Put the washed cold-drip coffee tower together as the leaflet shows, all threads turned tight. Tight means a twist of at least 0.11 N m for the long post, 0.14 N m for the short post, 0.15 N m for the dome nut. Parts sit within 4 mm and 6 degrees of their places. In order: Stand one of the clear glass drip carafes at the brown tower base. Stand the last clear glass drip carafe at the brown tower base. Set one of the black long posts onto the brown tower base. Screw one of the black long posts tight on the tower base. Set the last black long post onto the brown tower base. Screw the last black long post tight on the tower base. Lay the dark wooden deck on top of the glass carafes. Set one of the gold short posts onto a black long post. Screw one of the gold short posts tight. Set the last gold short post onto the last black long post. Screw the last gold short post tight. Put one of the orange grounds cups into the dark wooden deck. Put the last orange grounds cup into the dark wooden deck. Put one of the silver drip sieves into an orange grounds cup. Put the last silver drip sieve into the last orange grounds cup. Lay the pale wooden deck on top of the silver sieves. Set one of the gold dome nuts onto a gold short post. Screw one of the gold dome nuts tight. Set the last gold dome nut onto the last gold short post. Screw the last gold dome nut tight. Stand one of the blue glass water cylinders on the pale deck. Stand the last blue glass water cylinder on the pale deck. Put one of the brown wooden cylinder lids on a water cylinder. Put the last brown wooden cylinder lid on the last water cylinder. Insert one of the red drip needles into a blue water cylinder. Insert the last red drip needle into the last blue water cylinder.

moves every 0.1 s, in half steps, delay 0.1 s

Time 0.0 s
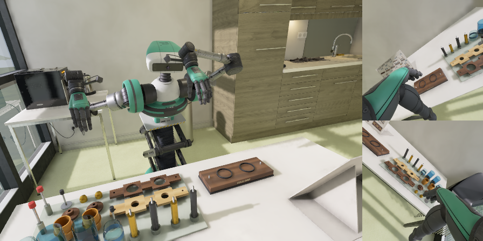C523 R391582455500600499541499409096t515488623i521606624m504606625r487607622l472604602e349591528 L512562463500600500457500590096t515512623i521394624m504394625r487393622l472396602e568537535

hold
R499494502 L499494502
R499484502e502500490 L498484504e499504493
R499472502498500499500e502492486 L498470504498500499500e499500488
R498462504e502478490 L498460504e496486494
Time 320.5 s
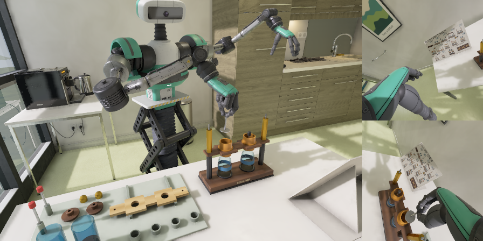C523 R538568425499600500585501448004t514535624i525554626m506554625r490543556l478541551e437542419 L629526525500600500438500578096t515512623i521394624m504394625r487393622l472396602e572516606

R500532500
R499520502t503509497i497492497m500498499
hold
hold
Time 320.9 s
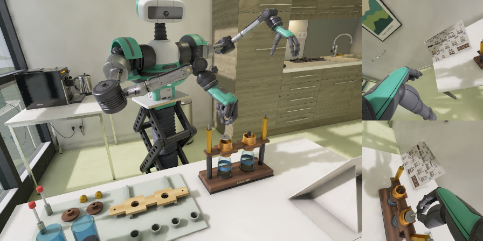C523 R538574425500600500585500448004t514535624i525554626m506554625r490543556l478541551e435544420 L629526526500600500438500578096t515512623i521394624m504394625r487393622l472396602e572516606

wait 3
R500498500
hold
Rt503511497i497491497
hold
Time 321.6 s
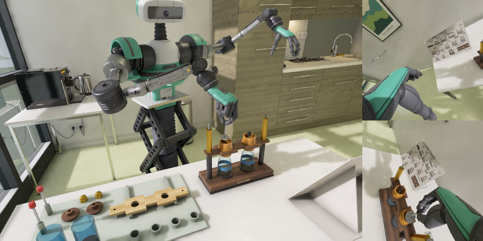C523 R538574425500600500585500448005t514535624i525555626m506554625r490543556l478541551e435544420 L629526526500600500438500578096t515512623i521394624m504394625r487393622l472396602e572516606

Rm500497499
Ri497490496
R500504500500500496500
R499508497499502493500
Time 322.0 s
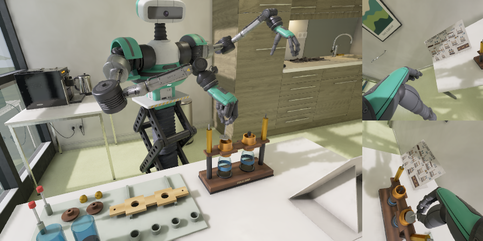C523 R538574425500600500585500448005t515535624i524555626m506554625r490543556l478541551e435544420 L629526526500600500438500578096t515512623i521394624m504394625r487393622l472396602e572516606

R498510499497502492500
R498510499497500492500
R498512499t502512496
R500512500
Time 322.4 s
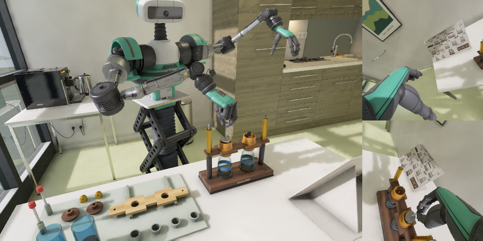C523 R538576424506600498585494447005t515535624i524555626m506554625r490543556l478541551e432546421 L629526526500600500438500578096t515512623i521394624m504394625r487393622l472396602e572516606

R500512500
R500510500
R500510500
R498510499
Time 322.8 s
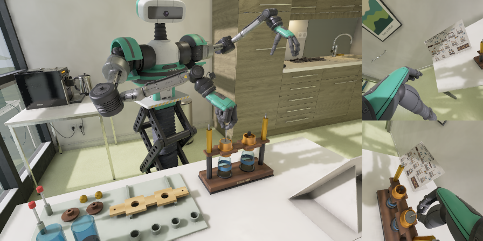C523 R538579424506600498585494448004t514535624i524555626m506554625r490543556l478541551e431547421 L629526526500600500438500578096t515512623i521394624m504394625r487393622l472396602e572516606

R498510499
R500510500
R500510500
R500510500
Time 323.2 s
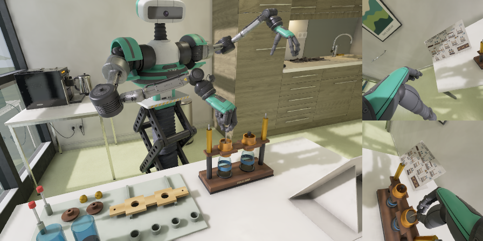C523 R538581424506600498585494448004t514535624i524555626m506554625r490543556l478541551e431548422 L629526526500600500438500578096t515512623i521394624m504394625r487393622l472396602e572516606

R498512499
R498512499
R500510500
R500510500
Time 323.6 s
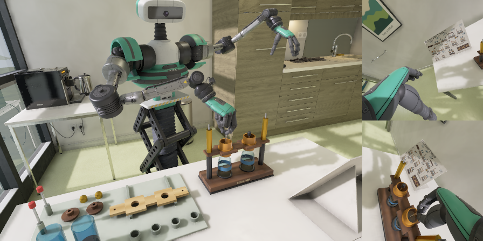C523 R538584424506600498585494448004t514535624i524555626m506554625r490543556l478541551e430549422 L629526526500600500438500578096t515512623i521394624m504394625r487393622l472396602e572516606

R500510500
R500510500
R500512500
R497512501
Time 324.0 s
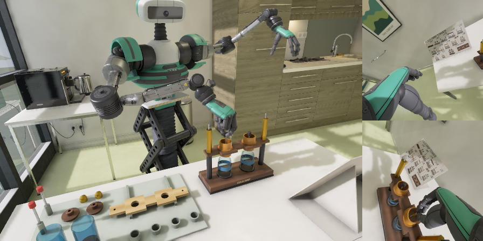C523 R538586424506600498585494448004t514535624i524555626m506554625r490543556l478541551e430550422 L629526526500600500438500578096t515512623i521394624m504394625r487393622l472396602e572516606

R497510501
R500508500
R501510498
R500510500
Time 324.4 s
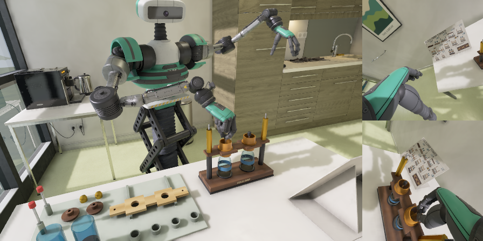C523 R538589424506600498585494448004t514535624i524555626m506554625r490543556l478541551e430551423 L629526526500600500438500578096t515512623i521394624m504394625r487393622l472396602e572516606

R500510500
R500512500
R498510499
hold
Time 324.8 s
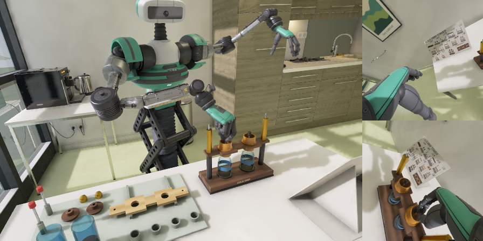C523 R538591424506600498585494448004t514535624i524554626m506554625r490543556l478541551e430552423 L629526526500600500438500578096t515512623i521394624m504394625r487393622l472396602e572516606

Rt503514496i498490496
hold
hold
Rt501508498i498494498m500498499
Rt500501500i499499500m500499500
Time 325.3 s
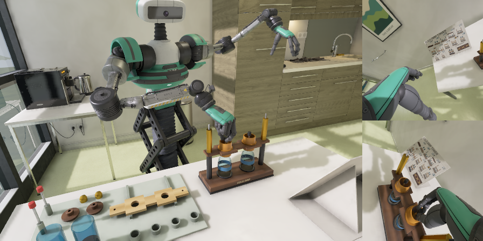C523 R538591424506600498585494448004t514535624i525554626m506554625r490543556l478541551e429552423 L629526526500600500438500578096t515512623i521394624m504394625r487393622l472396602e572516606

Rt500499500i499501500m500501500
Rt500499500i500501500m500502500
Rt500498500i500502500m500503500
Rt500498500i500502500m500503500
Rt501493499i501510499m500509500r500498502l500499502
Rt501488500i499514499m500514500r500499504l500499503
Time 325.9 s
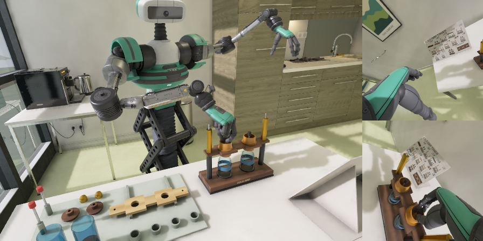C523 R538591424506600498585494448010t514532625i525557626m506557625r490543556l478541551e429552423 L629526526500600500438500578096t515512623i521394624m504394625r487393622l472396602e572516606

Rt501484500i499517499m500517500r500497505l501498506
Rt500485500i499516500m500516500r500499506l500500504
Rt500491500l500500502
Rt500497500i500505500r500500504l500500502
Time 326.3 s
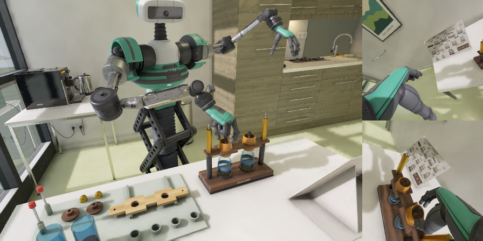C523 R538591424506600498585494448044t515516625i524575625m506575625r490540561l478540556e429552423 L629526526500600500438500578096t515512623i521394624m504394625r487393622l472396602e572516606

Rr500500502
Rr500500502
Rl501500502
Rr500500501
R500492500
R500476500
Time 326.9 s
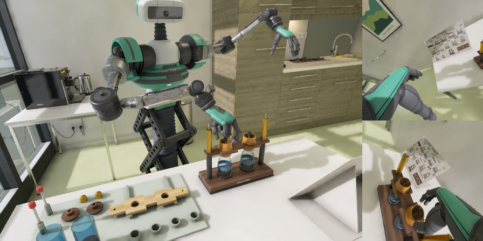C523 R538591424506600498585494448052t515513625i524580625m506580625r490540566l479540559e429552423 L629526526500600500438500578096t515512623i521394624m504394625r487393622l472396602e572516606

R500458500l500499500
R499444502e508474488
R500430500
R500416500
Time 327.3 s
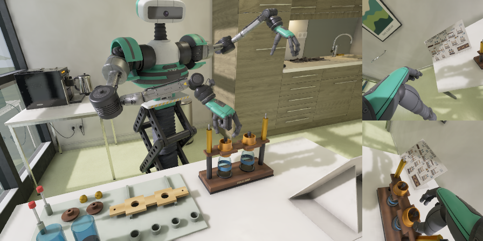C523 R538583424506600498585494448052t515513625i524580625m506580625r490540566l479539559e430549422 L629526526500600500438500578096t515512623i521394624m504394625r487393622l472396602e572516606

R493408497
R473414487502502501500
R451440477502506501500
R430490470501514503500
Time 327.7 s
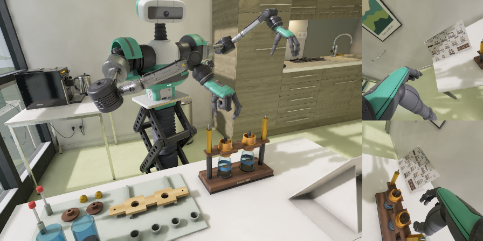C523 R535565423506600499585494447052t515513625i524580625m506580625r490540566l479539559e431542419 L629526526500600500438500578096t515512623i521394624m504394625r487393622l472396602e572516606

R419532465501522503500
R417552464501524503500e413500513
R421558466501522503500e416494516
R424560465501522503500e422492521
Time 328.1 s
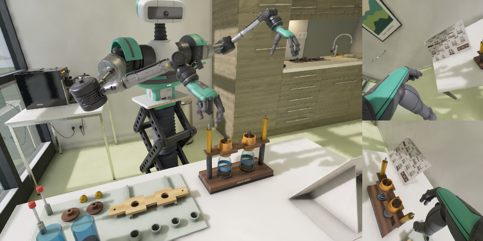C523 R519568416505600499576495435052t515513625i524580625m506580625r490540566l479539559e415541421 L629526526500600500438500578096t515512623i521394624m504394625r487393622l472396602e572516606

R423558467501524503500
R421558466501524503500
R421560466501522503500
R424558465501522503500
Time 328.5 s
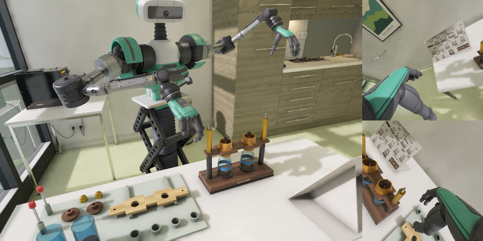C523 R502581408503600499564497423052t515513625i524580625m506580625r490540566l479539559e398539426 L629526526500600500438500578096t515512623i521394624m504394625r487393622l472396602e572515606

R424558465501524503500
R421558466501524503500
R421558466501522503500
R425560466501522503500
